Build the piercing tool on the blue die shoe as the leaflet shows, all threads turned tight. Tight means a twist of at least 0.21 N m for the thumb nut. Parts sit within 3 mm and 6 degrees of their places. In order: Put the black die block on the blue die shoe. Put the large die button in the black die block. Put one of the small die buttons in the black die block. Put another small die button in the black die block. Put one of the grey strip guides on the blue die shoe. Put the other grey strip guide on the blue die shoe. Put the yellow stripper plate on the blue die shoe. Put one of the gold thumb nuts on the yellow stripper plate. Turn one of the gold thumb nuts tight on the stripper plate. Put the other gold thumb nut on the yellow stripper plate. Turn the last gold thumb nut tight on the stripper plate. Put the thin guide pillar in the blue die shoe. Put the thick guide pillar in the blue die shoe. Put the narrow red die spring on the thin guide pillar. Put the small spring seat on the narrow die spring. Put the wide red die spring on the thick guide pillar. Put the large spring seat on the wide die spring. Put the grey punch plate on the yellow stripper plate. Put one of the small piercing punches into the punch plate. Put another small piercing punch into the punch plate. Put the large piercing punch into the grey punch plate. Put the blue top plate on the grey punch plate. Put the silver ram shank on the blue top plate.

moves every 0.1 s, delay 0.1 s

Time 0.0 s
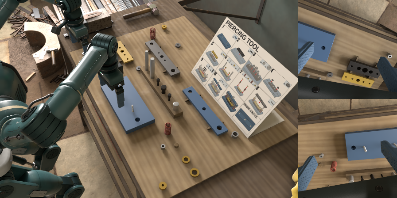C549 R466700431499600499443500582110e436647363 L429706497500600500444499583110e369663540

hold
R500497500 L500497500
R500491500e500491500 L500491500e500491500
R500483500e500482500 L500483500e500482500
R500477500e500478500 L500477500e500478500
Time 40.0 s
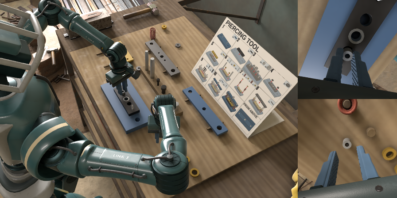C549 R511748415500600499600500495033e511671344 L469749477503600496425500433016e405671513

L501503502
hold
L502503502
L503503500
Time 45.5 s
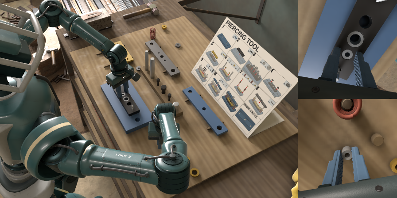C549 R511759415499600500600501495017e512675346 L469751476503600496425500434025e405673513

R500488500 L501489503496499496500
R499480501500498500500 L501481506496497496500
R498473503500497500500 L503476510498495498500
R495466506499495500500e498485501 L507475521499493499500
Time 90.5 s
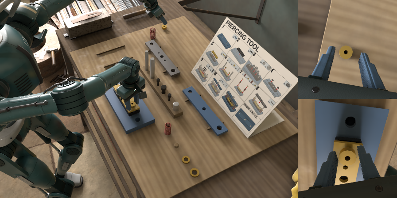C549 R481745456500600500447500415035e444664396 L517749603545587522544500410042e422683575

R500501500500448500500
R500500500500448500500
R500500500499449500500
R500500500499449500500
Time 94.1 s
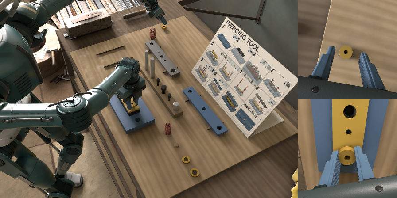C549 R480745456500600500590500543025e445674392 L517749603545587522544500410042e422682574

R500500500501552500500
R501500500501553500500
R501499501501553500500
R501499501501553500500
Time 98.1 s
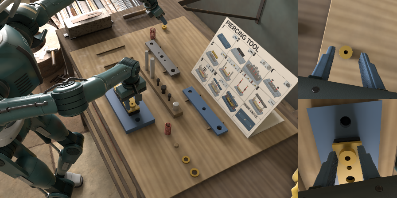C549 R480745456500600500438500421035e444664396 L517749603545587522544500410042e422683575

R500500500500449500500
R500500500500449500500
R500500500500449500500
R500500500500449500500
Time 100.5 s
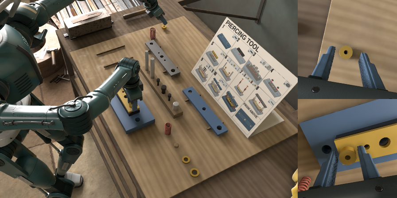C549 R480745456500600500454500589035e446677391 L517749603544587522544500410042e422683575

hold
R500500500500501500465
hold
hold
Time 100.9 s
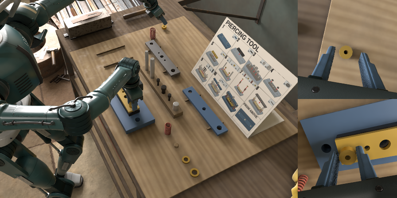C549 R480745456500600500453500588026e446678391 L517749603545587522544500410042e422683575

hold
hold
R501500500500510500500
R501500500500523500500
R501500499500536500500
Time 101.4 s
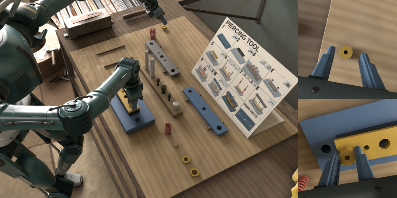C549 R480745456500600500468500595025e446677391 L517749603545587522544500410042e422683575

R500500499500546500500e500494502
R500500500500551500500
R500500500501551500500
R501500500501551500500
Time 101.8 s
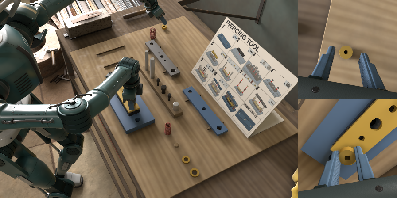C549 R480745456500600500531500595025e446675392 L517749603544587522544500410042e422683575

R501500500501552500500
R501500500501552500500
R501500500501552500500e499492501
R501500500501552500500
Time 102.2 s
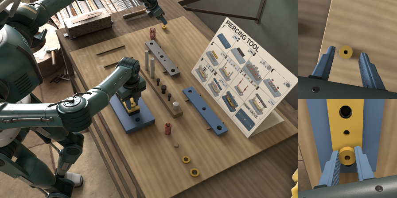C549 R480746456499600500590501545025e445673392 L517749603545587522544500410042e422683575

R501500500501551499500
R501500500501551499500
R501500500501552499500
R501500500501552499500
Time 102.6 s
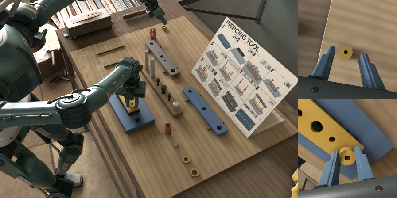C549 R480746456499600500595501468025e445671393 L517749603545587522544500410042e422683575

R501500500501552499500
R501500500500552499500
R501500500500551500500
R501500500500551500500e498491503
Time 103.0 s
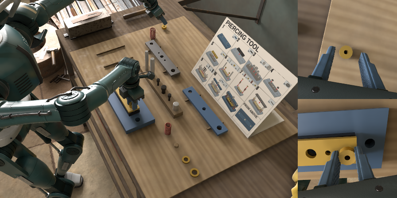C549 R480746456499600500543500410025e445669394 L517749603545587522544500410042e422683575

R501500500500552499500
R501500500500552499500
R501500500500552499500
R501500500500551499500
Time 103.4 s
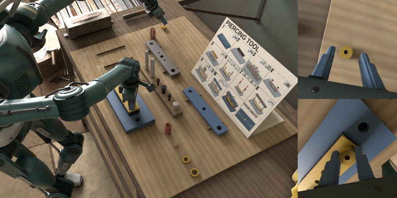C549 R480746456499600500466500406025e444666396 L517749603545587522544500410042e422683575

R501500500501551499500
R501500499501552499500e498489506
R501500499500552499500
R501500499500549499500
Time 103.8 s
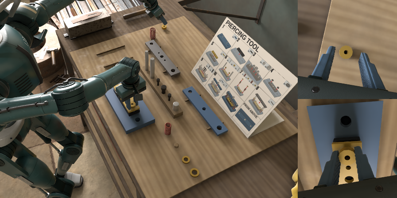C549 R480746456499600500409499458025e443662398 L517749603545587522544500410042e422683575

R501500499500545499500
R501500499500537499500
R501500499500529499500
R501500499500517499500
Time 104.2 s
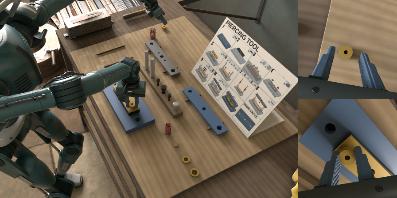C549 R480746456499600500403499524025e442659400 L517749603545587522544500410042e422683575

hold
hold
R501500499500500499510
hold
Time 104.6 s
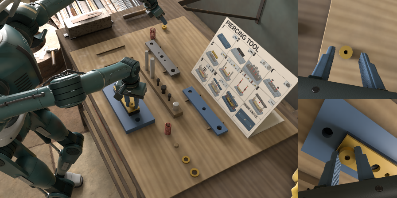C549 R480746456499600500404499529025e442659400 L517749603545587522544500410042e422683574

R500500500
hold
R500500500500499500500
R500500500500489500500
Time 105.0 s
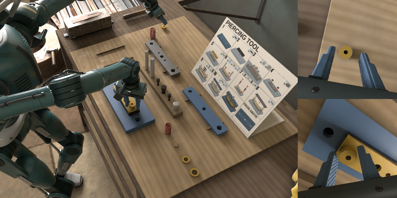C549 R481746456500600500404500529035e442659400 L517749603545587522544500410042e422683574

R500500500500477500500
R499500500500464500500
R499500500500455500500
R500500500499451500500
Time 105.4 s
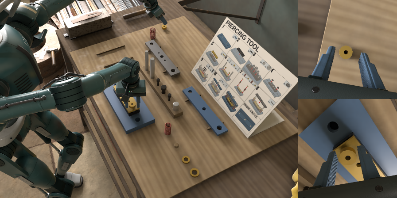C549 R480746456500600501402500478035e443661398 L517749603545587522544500410042e422683574

R500501500499449500500
R500501500500449500500
R500500500500449500500
R500500500500448500500
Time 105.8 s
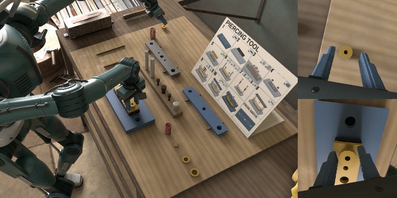C549 R480746456500600500446500416035e444665395 L517749603545587522544500410042e422683575

R500500500500449500500
R500500500499449500500
R500500500499449500500
R500500500500449500500
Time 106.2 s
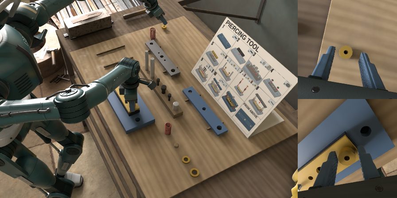C549 R480746456499600500531500405035e445669394 L517749603545587522544500410042e422683575

R500500500500449500500e500503497
R500500500500449500500
R500500501500448500500
R500500500500449500500
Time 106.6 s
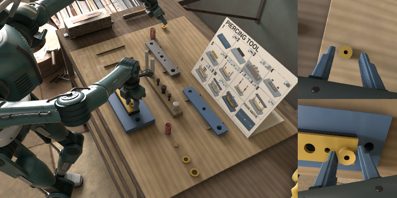C549 R480746456500600500585501447035e445671393 L517749603544587522544500410042e422683575

R500500500500449500500
R500500500500449500500
R500501500500449500500
R500500500500449500500
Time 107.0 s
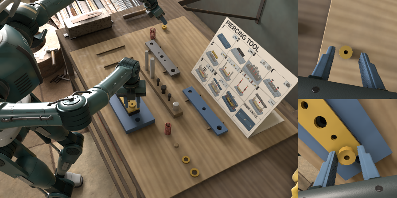C549 R480746456499600500598501522035e445674392 L517749603545587522544500410042e422683575

R501500500500449499500
R500500500499451500500e500501501
R499500500499453500500
R500500500500460500500
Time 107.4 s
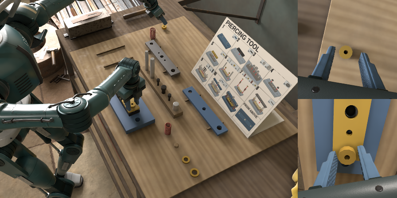C549 R480746456500600500556500583035e446675392 L517749603545587522544500410042e422683575

R500500500500469500500
R500500500500482500500
R500500500500493500500
hold
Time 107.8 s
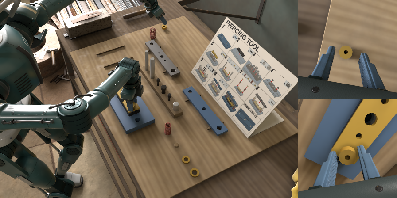C549 R480746456500600500528500596035e446676391 L517749603545587522544500410042e422683575

R500500500500500500465
hold
hold
hold
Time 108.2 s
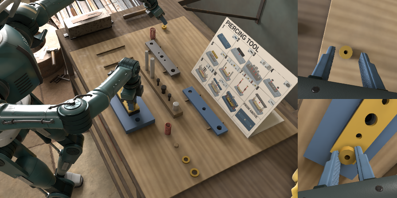C549 R480746456500600500528500596025e446676391 L517749603544587522544500410042e422683575

R500500500500501500500
R500500500500511500500
R500500500500524500500
R500500500500537500500
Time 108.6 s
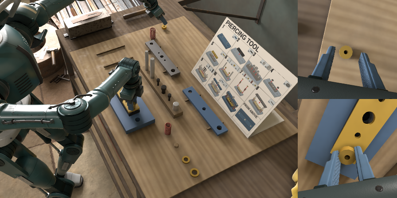C549 R480746456500600500545500589025e446676391 L517749603545587522544500410042e422683575

R500500500500548500500
R500500500500552500500e499492502
R500500500501553500500
R500500500501554500500
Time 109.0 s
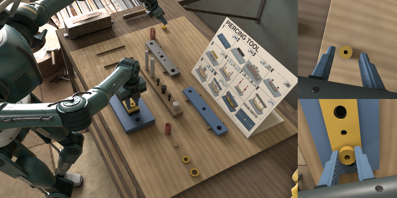C549 R480746456500600500594500533025e445673392 L517749603545587522544500410042e422683574

R501500500501554500500
R501500501501554500500
R501500501501554500500
R501500501501554500500
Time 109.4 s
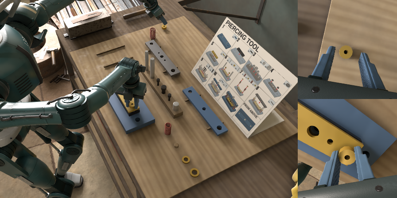C549 R480746456499600500588500453025e445672393 L517749603545587522544500410042e422683574

R501500500501554499500e499492502
R501500500501554499500
R502500500501554499500
R502500500501551499500
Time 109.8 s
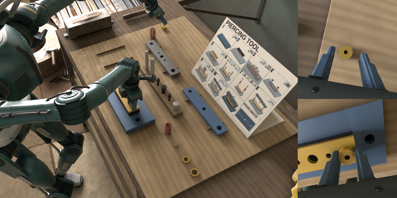C549 R480746456499600500516500401025e445669394 L517749603545587522544500410042e422683575

R502500500501547499500
R502500500501539499500
R502500500500530499500
R502500499500518499500
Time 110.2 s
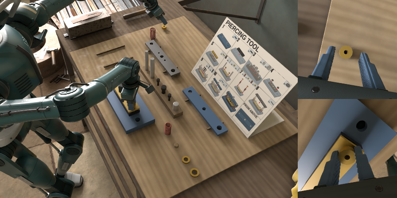C549 R480746456499600500467500406025e444667395 L517749603545587522544500410042e422683575

hold
hold
R502500499500517499500e499494502
R502500499501531499500
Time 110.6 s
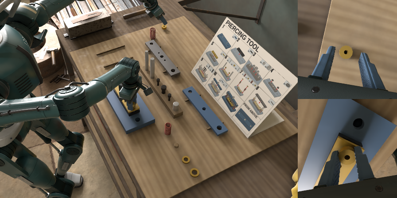C549 R480746456499600500452499412025e444666396 L517749603545587522544500410042e422683575

R502500499501522499500
R502500499500508500500
hold
hold
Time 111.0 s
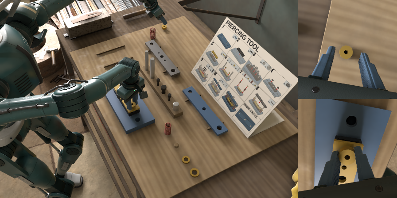C549 R480746456499600500436500423025e444665396 L517749603545587522544500410042e422682574

R502500499500509499500
R502500499500516499500
R502500499500512500500
hold
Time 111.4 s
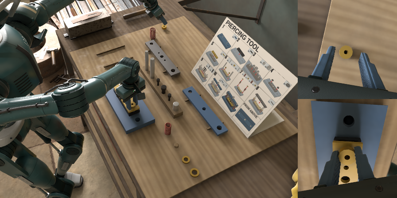C549 R480746456499600500425500433025e444664396 L517749603545587522544500410042e422682574

hold
L501505500
L502510501
L503516501
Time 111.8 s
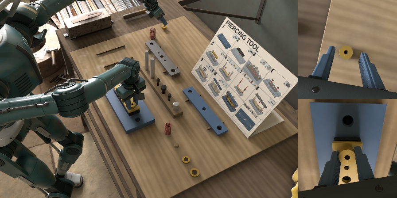C549 R480746456499600500425499434025e444664396 L517751603545587522544500410042e423684574

L504519502
L504518502
L504514501
L503509501
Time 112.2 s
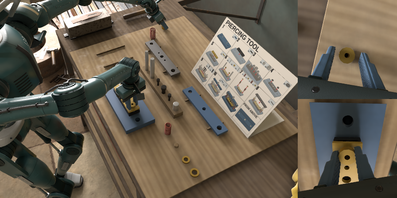C549 R480746456499600500425500434025e444664396 L519758604545587522545500410042e426688571

L501505501
hold
hold
R502500499500501499510 L500500500500500500460
L501500500500500500460
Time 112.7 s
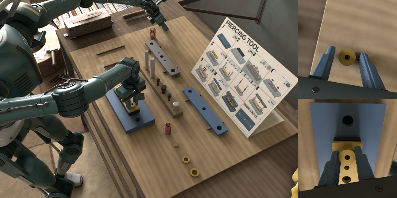C549 R480746456499600500425500434025e444664396 L519760604545587522544500410042e427689570

L501501500500500500460
L500501500500500500467
L499500500
hold
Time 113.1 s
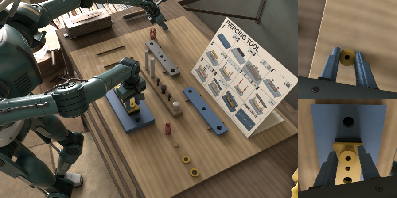C549 R481746456500600500424500435035e444664396 L519760604545587522544500410025e427689570

hold
hold
R499495500 L500495500
R499488499 L500488499
